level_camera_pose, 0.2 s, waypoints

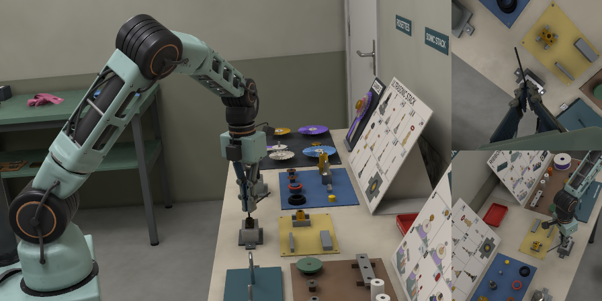R 1 566 1284, 0 100 0, 79 0 -61, 3. Base. Camera 646, -3 31 95, 100 10 0
R500641571500600500579500439003 B500500500

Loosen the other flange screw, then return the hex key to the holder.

R500642571499600500579501439001
